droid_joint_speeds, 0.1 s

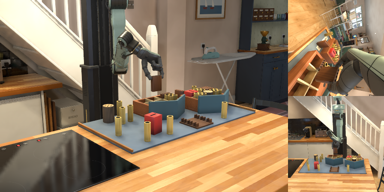R joints 33 -5 136 47 -103 -97, 467 -72 1137, 57 -17 -81, 27 96 -1, 34, tips 20 19 149, 20 92 150, 8 52 80, -13 50 71. Torso joints 831. Base. Camera 1713 -1405 1494, -69 68 -25, 71 71 0

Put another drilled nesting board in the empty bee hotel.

[-0.30, -0.07, 0.05, 0.07, -0.03, -0.09, 0.84, 0.000, 0.000, 0.000, 0.000, 0.000, 0.000, 0.000, 0.000, 0.000, 0.000, 0.000, 0.000, 0.000, 0.000, 0.000, 0.00]
